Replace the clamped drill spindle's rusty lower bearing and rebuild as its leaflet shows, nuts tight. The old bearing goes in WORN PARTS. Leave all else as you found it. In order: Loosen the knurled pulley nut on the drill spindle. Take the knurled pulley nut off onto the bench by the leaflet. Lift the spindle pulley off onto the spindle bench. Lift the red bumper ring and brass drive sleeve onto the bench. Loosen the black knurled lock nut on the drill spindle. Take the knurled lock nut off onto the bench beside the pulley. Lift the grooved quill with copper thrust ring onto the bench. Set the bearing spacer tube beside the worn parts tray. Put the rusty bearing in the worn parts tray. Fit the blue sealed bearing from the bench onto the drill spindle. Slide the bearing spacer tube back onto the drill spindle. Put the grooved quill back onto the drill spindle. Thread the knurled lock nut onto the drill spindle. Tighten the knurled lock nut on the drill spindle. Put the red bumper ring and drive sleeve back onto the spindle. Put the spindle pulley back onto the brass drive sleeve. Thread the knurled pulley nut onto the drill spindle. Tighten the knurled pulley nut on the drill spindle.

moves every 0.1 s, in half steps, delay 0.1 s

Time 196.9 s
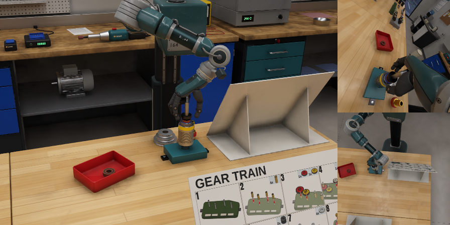C524 R519640561500600500403500477050t515514625i524579626m506579625r490540564l479539559e472560591

R501496503499390502500r500501501l500500501
R504498502500390500500r500501501e421484515
R502498501500392500500
R501498503500392500500
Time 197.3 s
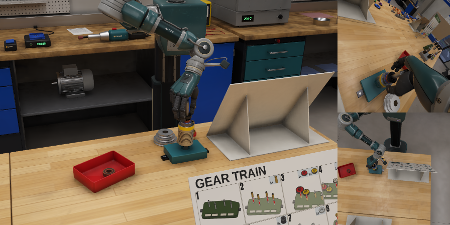C524 R519640561500600500452500412049t515515625i524579626m506579625r490540565l479539560e458554594

R501498503500390500500
R501498503498392499500e407516531
R501498503498406499500
R501500503500422500500e463492522
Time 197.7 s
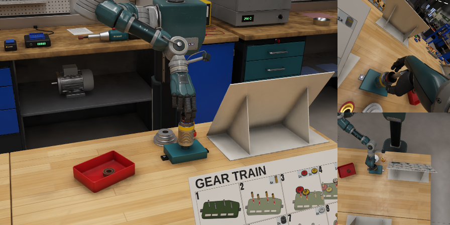C524 R519640561500600500533501405049t515515625i524579626m506579625r490541566l479539560e437556599

R502500501502432501500
R503498499500438500500
R501498498498444499500e480520504
R499498497500448500500
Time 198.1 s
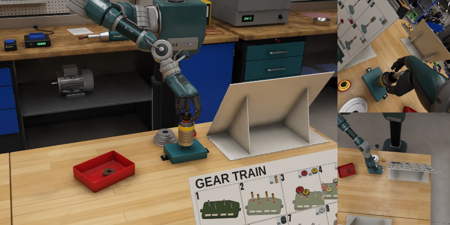C524 R519640562499600500577501436049t515515625i524579626m506579625r490541566l479539560e432554603

R500500500500448500500
R501500503500442500500
R501500503500436500500
R503500504500430500500
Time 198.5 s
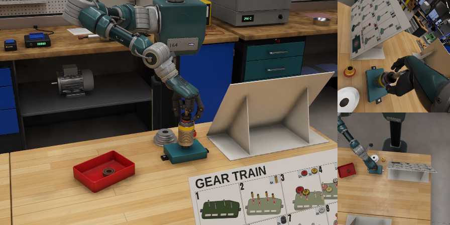C524 R519640561499600500596500472049t515515625i524579626m506579625r490541566l479539560e427564602

R503500504500420500500
R503500504500406500500e552544465
R503500504499394502500
R504500502499390502500e593526459
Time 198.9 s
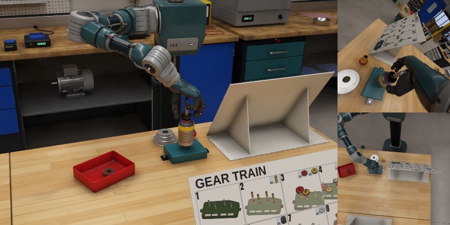C524 R519640561500600500595500532049t515515625i524579626m506579625r490541566l479539560e432576597

R503500504501388503500
R502500505499388502500e605508471
R502500505499390502500
R501500503498390504500e600496486
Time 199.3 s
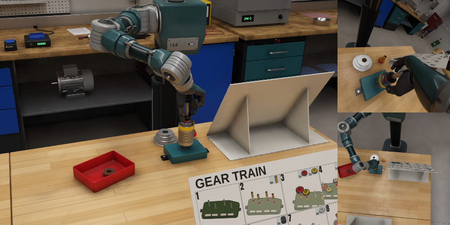C524 R520640561501600500540499592049t515515625i524579626m506579625r490541566l479539560e452580589

R501500503497390505500t500505500i500495500m500495500
R501498503496388505500t500511500i500489500m500489500e572484497
R499498502498410504500t500512500i500487500m500488500
R500496500498454504500t500502500i500498500m500499500
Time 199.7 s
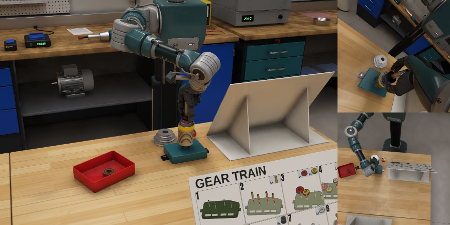C524 R520640562502600501459500591040t515519625i524574626m506574625r490541566l479539560e470578587

Rt501507498i500498499m500499499r500500499l500501498
Rt501513496i499495498m500497498r500500497l501500497
R501500503t502516496i499492498m500493498l501500497
R501500503497520501500r500500497l501500497
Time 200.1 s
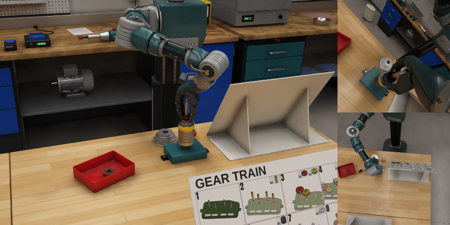C524 R519640561501600501441500581031t515524624i524570625m506569625r490541565l479539558e472577587

R498498504497564501500t502516496i499490498m500494498r500500497e479506498
R498498504500598500500t502513497i499491498m500495499l500500498
R499498502501608498500t503516496r499500497l500500498
R499498502501610498500t504517496m500495498l500500498e420506508
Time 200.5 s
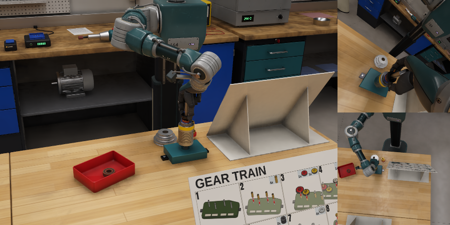C524 R520640561500600500479500598029t513525624i524569625m506568624r491540561l479539555e467579587

R499498502498610499500m500494498r500501497l500501498
R500498504498610499500l500501498e400494523
R500498504499612497500
R500498504501612498500t505517496r500501498l500501499e406488534
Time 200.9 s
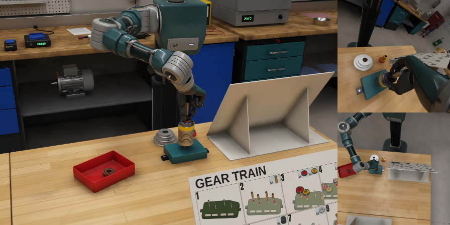C524 R519640561499600499558501582029t513525624i524569625m506568624r490541558l479540553e448579590

R500498504499610497500
R500498504499604497500e433464537
R502498505499592497500t506516496i499491498r499501499l500501499
R504498506498582499500e480440523
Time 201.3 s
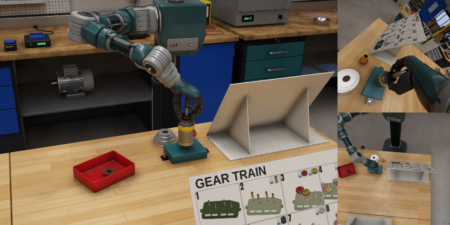C524 R519640561499600500599501514029t513525624i524569625m506568625r490542556l478541552e430574598

R504498506498572499500e499424520
R504498506498560499500
R504498506498554499500
R504498506500552500500e515464505
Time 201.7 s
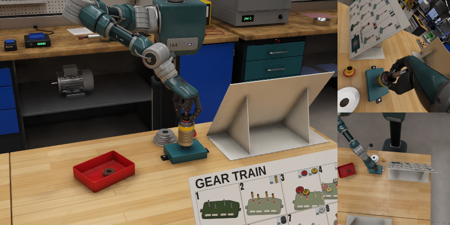C524 R519640561499600500592501460029t514525624i524569625m506568625r490543556l478542551e429559603

R505498507500554500500e499508497
R504498506499562497500e489540490
R504498506499570497500e493558483
R506498505498580499500e517548475
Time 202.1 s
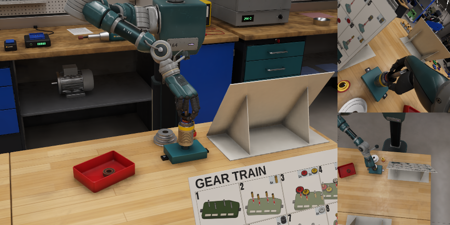C524 R518640561500600501567501426029t514525624i524569625m506568625r490543556l478542551e430558602

R506498505498594499500
R507498503498604499500
R507498503500608500500e595498464
R506498501500610500500e600498468
